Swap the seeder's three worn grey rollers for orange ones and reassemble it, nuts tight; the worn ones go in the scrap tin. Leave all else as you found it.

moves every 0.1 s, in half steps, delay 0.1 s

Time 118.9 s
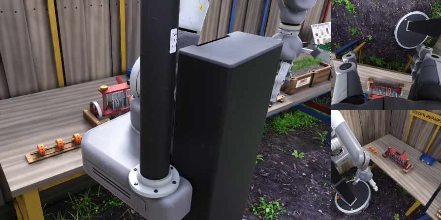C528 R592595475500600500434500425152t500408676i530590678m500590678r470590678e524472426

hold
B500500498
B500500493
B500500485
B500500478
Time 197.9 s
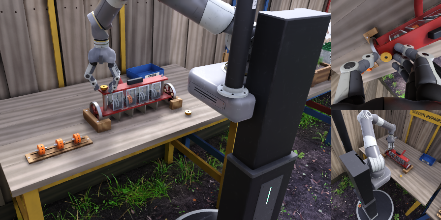C528 R436633553500600499600500499040t500467676i530530678m500531678r470530678e485515483

R500500500500606500500
R500500500499608498500
R501500502499608498500
R499500503500600500500
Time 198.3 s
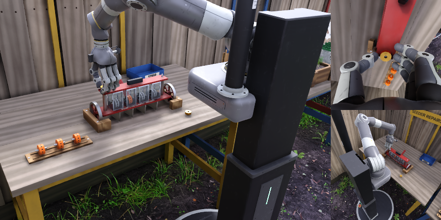C528 R436633553500600499567500426040t500467676i530530678m500531678r470530678e482524475

R499502503500584500500e489548476
R501502502500560500500
R500500500500530500500
hold
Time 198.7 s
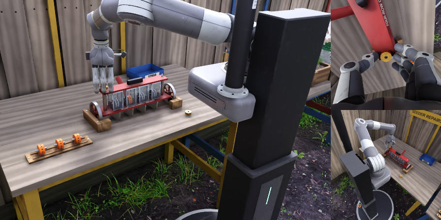C528 R436633553500600500518500402040t500467676i530530678m500531678r470530678e480534470

hold
hold
Rt500506500i500495500m500495500r500494500
Rt500510500r500490500
Rt500504500i500495500m500495500r500496500
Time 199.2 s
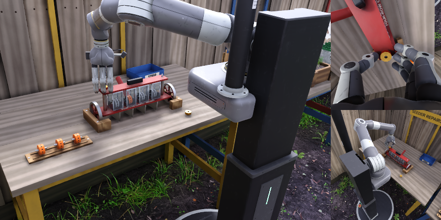C528 R436633553500600500517500401038t500468676i530529678m500530678r470529678e480534469

Rt500505500i500495500m500495500r500496500
Rt500499500i500495500m500494500r500497500
Rt500504499i500499500m500498499r500499500
Rt500516495i500495498m500492497r500494498
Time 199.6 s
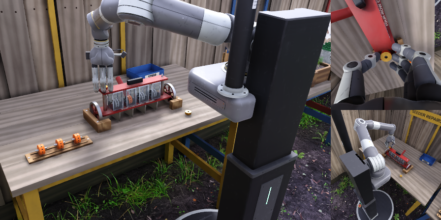C528 R436633553500600500517500401029t500473676i530522678m500525679r470522678e480534469

Rt500526489i500490496m500487495r500489496
R500500500500490500500t500526489i500489496m500486495r500489496
R501500497500464500500t500523491m500483495r500492498
R502498496500436500500t500518493i500498500m500482495r500498500
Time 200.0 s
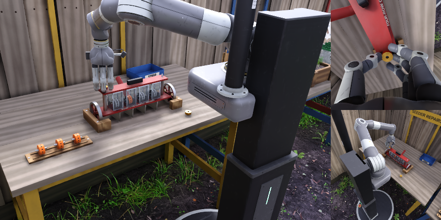C528 R436634554500600500523500403026t500479675i530513674m500528678r470512674e480534470

R502498495500412500500t500515494i500501501m500485496r500501501
R502500496500396500500t500512495i500503501m500486496r500503501
R502500496500390500500t500510496i500504501m500488497r500504501
R503498498503388501500t500508497i500504501r500504501
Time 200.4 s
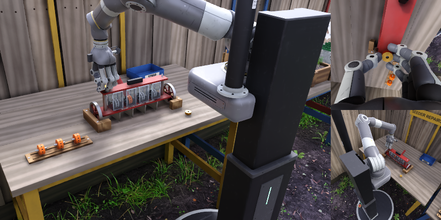C528 R435633553500600499579500439026t500478675i530513675m500528678r470512675e481525475

R503498498503390501500i500503501m500487497r500503501
R503500498501390502500t500509497i500501501e516458532
R503500501500390500500t500511496r500500501
R503500501500390500500i500499500m500486496r500499500
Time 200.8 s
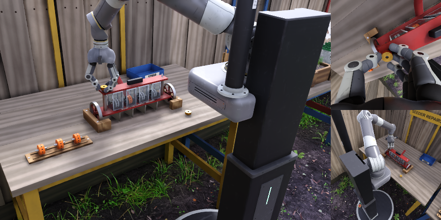C528 R436633552500600500598500518027t500477675i530517676m500527678r470515676e485515482

R501500502500392500500
R501500502501390502500
R501500502501390502500
R499500503500392500500t500510497m500487497
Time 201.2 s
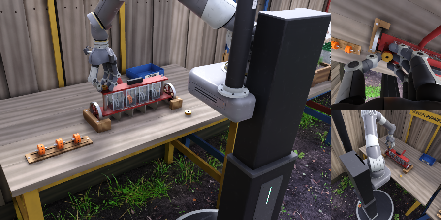C528 R436633552500600500553500585026t500477675i530516676m500527678r470514676e489507491

R499500503500392500500e517478543
R499498503498390501500r500501500
R499500503498390501500t500510497i500501500
R498500504500392500500t500509497m500488497
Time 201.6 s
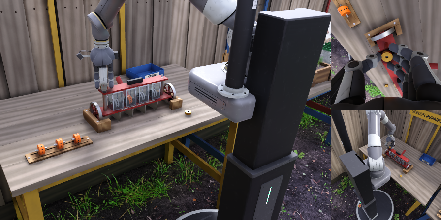C528 R437633552500600500473500596027t500477675i530516676m500527679r470515676e493501501

R497500502500392500500
R497500502500390500500m500489497e515490540
R497500502498390501500
R497500499498392501500
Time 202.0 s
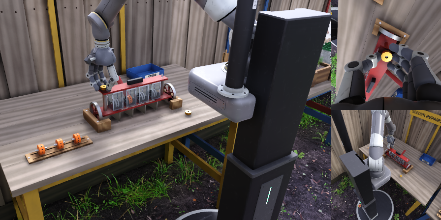C528 R437633553500600500411500545027t500476676i530517676m500526679r470515676e497498510

R497500499500392500500
R497502499500390500500
R496502498500390500500e512498534
R496500498500392500500
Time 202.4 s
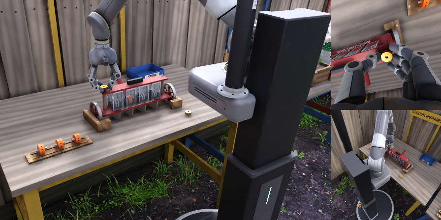C528 R437633553500600500407500464027t500476676i530517676m500526679r470515676e501497519

R498500497500392500500
R499502498500392500500
R499502498499392498500
R499502498499390498500
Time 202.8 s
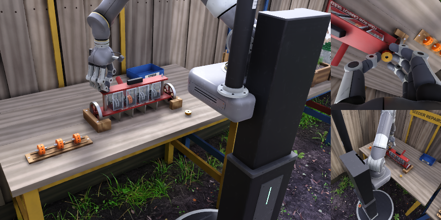C528 R436633553499600500463500407027t500476676i530517676m500526679r470515676e504496527

R499502498500390500500e513504532
R501502497500398500500
R501502497500416500500
R502502499500440500500
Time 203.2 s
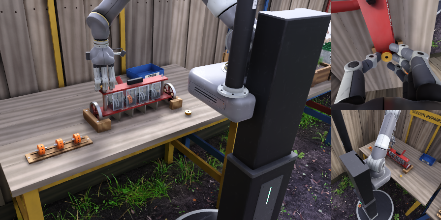C528 R436633553500600500540500408027t500476676i530517676m500526679r470515676e507498534

R502502499500470500500
hold
hold
Rt500508497m500490497
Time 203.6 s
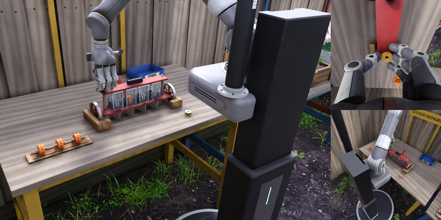C528 R436633553500600500558500418028t500476676i530517676m500527679r470515676e508498537

Rt500503499m500496499
Rt500499500m500501500
Rt500498500i500502500m500502500r500502500
Rt500497500i500504500m500503500r500504500
Rt500496500i500505500m500504500r500505500
Rt500493500i500509501m500505500r500511501
R501498502i500509502m500501500r500510502
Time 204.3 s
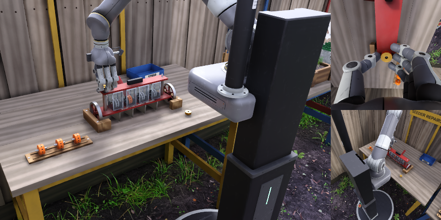C528 R436633553500600500557500418035t500472676i530521676m500531679r470520676e508498537

Rt500496500i500507501r500508501
Ri500504501r500505501
R500500500500502500500m500499499
R500500500500522500500i500502500
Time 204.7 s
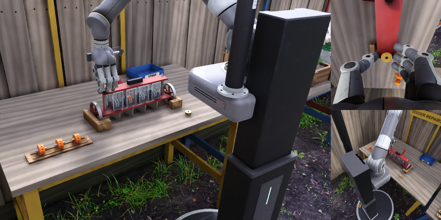C528 R436633553500600500557500418041t500467676i530529678m500531679r470529678e508498537

R502500499500550500500i500501500
R501500497500576500500
R501500497500598500500
R501500497500606500500e484494459
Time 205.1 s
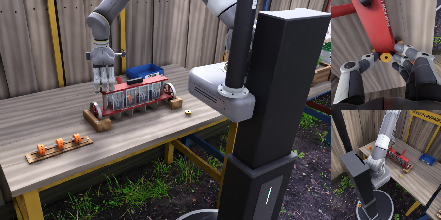C528 R436633553500600500516500401040t500467676i530530678m500530678r470530678e507498534

R502500499500608500500
R500498500500608500500
R500498500500608500500
R500500500500608500500
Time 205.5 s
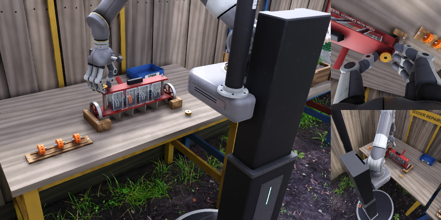C528 R436633553500600500438500421040t500467676i530530678m500530678r470530678e504497526

R500500500498608501500e483502461
R500500500498608501500
R500500500500608500500
R503500501499608498500
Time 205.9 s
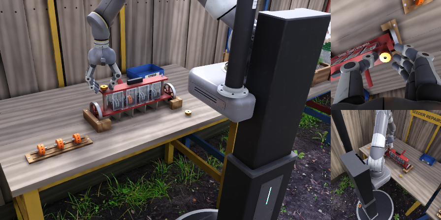C528 R436633553499600500400499493040t500467676i530530678m500530678r470530678e500497518

R502500499499608498500
R500500500500608500500
R500500500500608500500e482512455
R500500500500608500500
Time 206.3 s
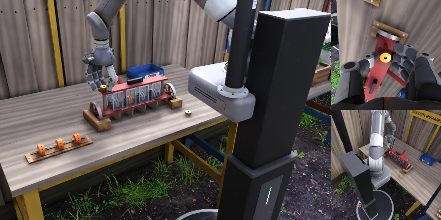C528 R436633553500600500427500569040t500467676i530530678m500530678r470530678e497499510

R500500500500608500500
R500500500500608500500
R501500502500608500500
R502500499500608500500
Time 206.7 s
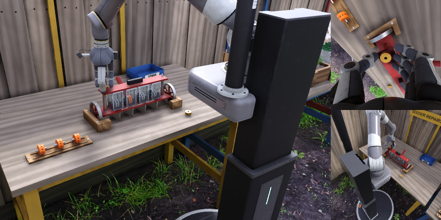C528 R436633553499600500502500600040t500467676i530530678m500530678r470530678e493502501

R502500499500608500500e480528452
R502500499499608498500
R500500500499608498500
R500502500500608500500
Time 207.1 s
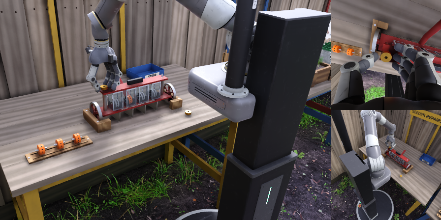C528 R436633553500600499575501566040t500467676i530530678m500530678r470530678e489508491

R500502500500608500500
R500500500500608500500
R500500500500608500500e484544456
R502500499500608500500
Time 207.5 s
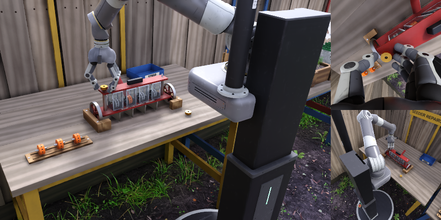C528 R436633553499600500599501490040t500467676i530530678m500530678r470530678e485515482

R502500499499608498500
R501500502499608498500
R499502503500608500500
R499502503500594500500
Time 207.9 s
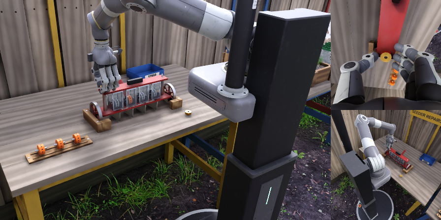C528 R436633553500600500560500420040t500467676i530530678m500530678r470530678e482526474

R501500502500574500500
R499500503500544500500
R501500502
hold
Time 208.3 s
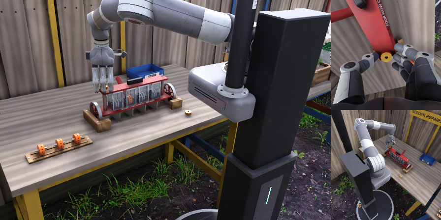C528 R436633553500600500517500401040t500467676i530530678m500530678r470530678e480533470

hold
R500500500500500500500t500502500i500498500m500498500r500498500
Rt500510500i500490500m500490500r500490500
Rt500506499i500497500m500497500r500497500
Rt500501500i500499500r500499500
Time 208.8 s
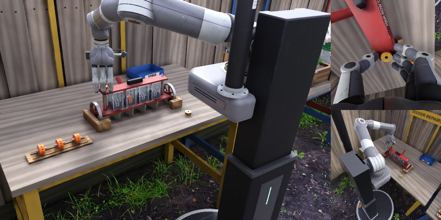C528 R436633553500600500517500401035t500470676i530527678m500528678r470527678e480533470

Rt500502500i500499500m500499500r500499500
Rt500513496i500492498m500492498r500492498
Rt500526490i500486496m500485496r500486496
Rt500530486i500484494m500482494r500484494
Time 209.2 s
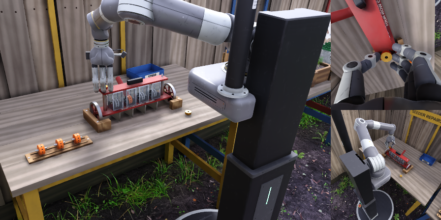C528 R436633553500600500517500401027t500475675i530523678m500525678r470523678e480533470

R502500499500498500500t500522490i500492497m500484495r500492497
R502498496500478500500t500519492i500496500m500481495r500496500e501494502
R502498495500450500500t500515494i500501502m500484496r500501502
R502498495500422500500t500512496i500503502m500486497r500502502
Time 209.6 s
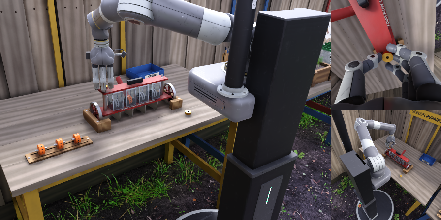C528 R436633554500600500523500403024t500480674i530510673m500527678r470510673e480533471

R502498495500402500500t500510496i500504501m500487497r500504501
R502500496500392500500t500508497i500505501m500489497r500505501
R502500496503390501500t500505498i500505502m500491498r500505502
R502500496501390502500m500490497
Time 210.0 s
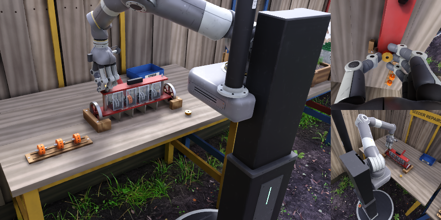C528 R436633553500600499579500439024t500479675i530514675m500526678r470514675e482524476

R503500498500388500500i500502501e516458532
R502500499500390500500t500507498r500501500
R502500499501390502500t500508498i500499500m500490498r500500499
R502500499501390502500
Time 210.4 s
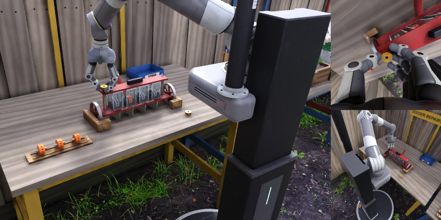C528 R436633552500600500598500518025t500478675i530517677m500526678r470517677e485514483

R500500500500392500500r500499500
R501500502500392500500
R501500502500392500500t500507498m500490498
R501500502501392502500t500506498i500501500m500491498r500501500e517476539
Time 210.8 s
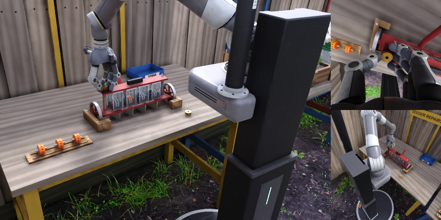C528 R436633552500600500553500585025t500478675i530516677m500526679r470516676e490506493

R501500502501392502500t500505499
R501500502500392500500t500504499i500502501m500492498r500502501
R499500503500392500500
R498500501500390500500t500504499
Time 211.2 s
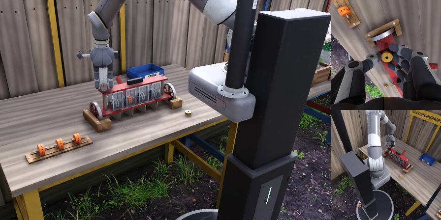C528 R437633552500600500473500596025t500477676i530517677m500526679r470517677e494501502

R498500501500390500500t500504499i500501500m500493498r500501500
R498502501500392500500t500503499
R499502503500392500500i500501500m500494498e513494536
R500502500500392500500m500494498
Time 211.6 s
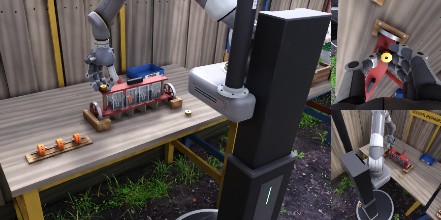C528 R437633553500600500411500545026t500476676i530518677m500525679r470518677e498498512

R500502500500392500500t500506498m500493498
R498502501500392500500t500507498i500499499r500499500
R498502501500392500500t500508498
R498500501500392500500m500492498
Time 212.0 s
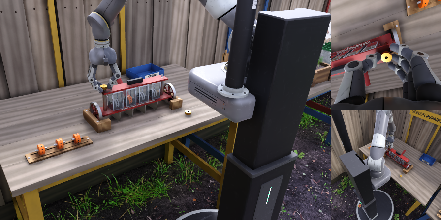C528 R437633553499600500407500464025t500476676i530518677m500525678r470518677e501496520

R498502501500390500500i500499500r500499500e512502534
R498502501500392500500
R497502499500392500500t500507498m500492498
R497502499499392498500t500506498i500501500m500493498
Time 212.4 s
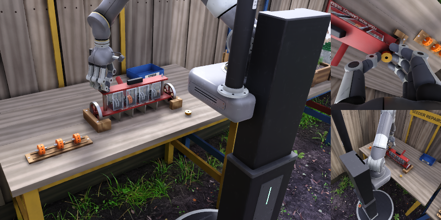C528 R437633553499600500463500407025t500477676i530517677m500525679r470517677e505496528

R499502498500392500500t500505498r500501500
R499502498500406500500t500504498
R499502498500426500500t500504499i500501501m500494498
R499502498500456500500t500505499m500493498
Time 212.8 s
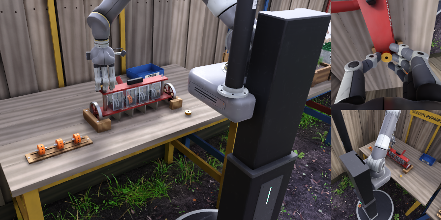C528 R436633553500600500540500408025t500477676i530518677m500525679r470518677e508498536

R499502498500484500500t500507498i500499500m500491498r500499500
hold
hold
R500500500t500506498m500493498
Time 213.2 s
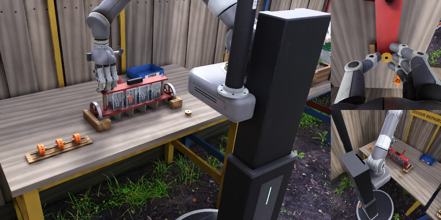C528 R436633553500600500558500418025t500477676i530518677m500525679r470517677e509498538

R500494500t500505499r500501500
R502490499i500501500
R502488499t500504499
R500488500
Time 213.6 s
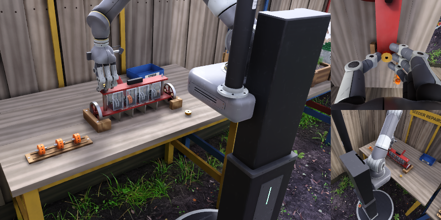C528 R436632553500600500557500418026t500477676i530518677m500525679r470518677e509498537

R500490500m500493498
hold
hold
hold
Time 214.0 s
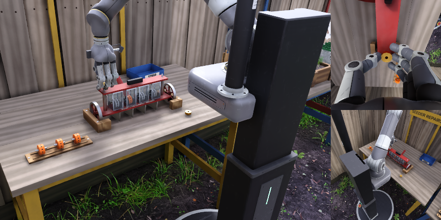C528 R436630553500600500557500418026t500476676i530518677m500525679r470518677e510497537

R503488494500508500500
R506476485500518500500e505480476
R510478469500534500500
R516492454500550500500
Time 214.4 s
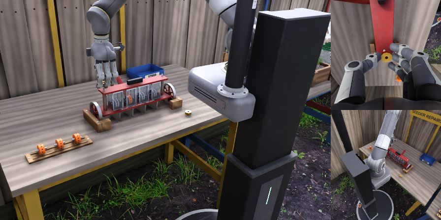C528 R437627551499600500549500413026t500476676i530518677m500525679r470518677e511495535

R519500441500566500500
R523502432499578498500
R526504428499586498500
R524508429500588500500
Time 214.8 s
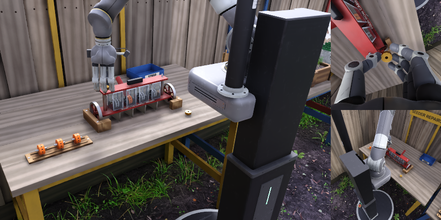C528 R441627537500600500498500400026t500476676i530518677m500525679r470518677e511490525

R523518434500588500500
R521528440499588498500e485498442
R518544446499588498500
R513558454500588500500
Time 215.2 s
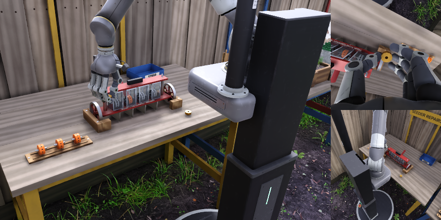C528 R446632523500600500436500423026t500476676i530518677m500525679r470518677e509487512

R511574466500588500500
R507588475500586500500
R505596481498584501500
R503596485498580501500
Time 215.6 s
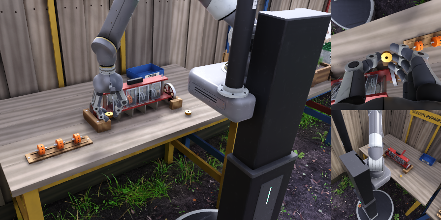C528 R448650516500600500402500479026t500476676i530518677m500525679r470518677e499495503

R501582490500566500500
R502566492501552502500
R501548493501534502500
R501534497501518502500
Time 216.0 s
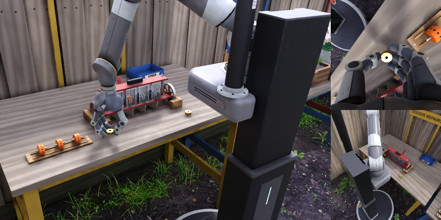C528 R448667513500600500403500526026t500476676i530518677m500525679r470518677e489507499

R499528498
R502526499
R502514499498500501500
hold
